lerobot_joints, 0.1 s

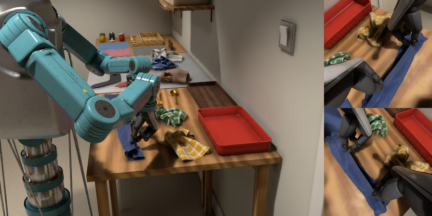R joints 44 36 -61 107 58 -89 47, 344 -129 44, -63 0 -77, 74 26 -61, 0, tips 14 40 125, 17 52 126, 6 45 63. L joints 45 17 -61 98 50 -95 51, 349 30 45, -64 0 -77, -74 26 62, 0, tips 12 -39 125, 18 -50 125, 6 -45 63. Torso joints 343. Base. Camera 240 -1253 603, 17 92 -37, 98 -19 -3
{"right_j1.pos": 44.4, "right_j2.pos": 35.8, "right_j3.pos": -61.0, "right_j4.pos": 107.1, "right_j5.pos": 58.1, "right_j6.pos": -89.5, "right_j7.pos": 46.9, "right_grip.pos": 0, "right_thumb_x.pos": 13.6, "right_thumb_y.pos": 39.9, "right_thumb_z.pos": 124.7, "right_index_x.pos": 16.7, "right_index_y.pos": 51.7, "right_index_z.pos": 125.7, "right_middle_x.pos": 6.1, "right_middle_y.pos": 44.7, "right_middle_z.pos": 63.0, "left_j1.pos": 44.6, "left_j2.pos": 17.4, "left_j3.pos": -60.6, "left_j4.pos": 97.5, "left_j5.pos": 50.2, "left_j6.pos": -95.4, "left_j7.pos": 51.4, "left_grip.pos": 0, "left_thumb_x.pos": 12.3, "left_thumb_y.pos": -39.2, "left_thumb_z.pos": 124.7, "left_index_x.pos": 17.6, "left_index_y.pos": -50.5, "left_index_z.pos": 125.4, "left_middle_x.pos": 6.4, "left_middle_y.pos": -44.7, "left_middle_z.pos": 63.2, "t1.pos": 342.7, "forward.pos": 0.0, "left.pos": 0.0, "turn_left.pos": 0.0}

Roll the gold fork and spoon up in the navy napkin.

{"right_j1.pos": 45.9, "right_j2.pos": 33.8, "right_j3.pos": -60.5, "right_j4.pos": 101.7, "right_j5.pos": 61.8, "right_j6.pos": -91.2, "right_j7.pos": 44.4, "right_grip.pos": 0, "right_thumb_x.pos": 17.6, "right_thumb_y.pos": 62.2, "right_thumb_z.pos": 115.5, "right_index_x.pos": 20.5, "right_index_y.pos": 30.5, "right_index_z.pos": 116.0, "right_middle_x.pos": 6.1, "right_middle_y.pos": 44.7, "right_middle_z.pos": 62.8, "left_j1.pos": 45.7, "left_j2.pos": 15.9, "left_j3.pos": -59.6, "left_j4.pos": 92.6, "left_j5.pos": 53.6, "left_j6.pos": -96.4, "left_j7.pos": 49.2, "left_grip.pos": 0, "left_thumb_x.pos": 17.0, "left_thumb_y.pos": -61.8, "left_thumb_z.pos": 115.4, "left_index_x.pos": 20.8, "left_index_y.pos": -29.7, "left_index_z.pos": 116.1, "left_middle_x.pos": 6.4, "left_middle_y.pos": -44.7, "left_middle_z.pos": 63.1, "t1.pos": 342.7, "forward.pos": 0.0, "left.pos": 0.1, "turn_left.pos": 0.0}
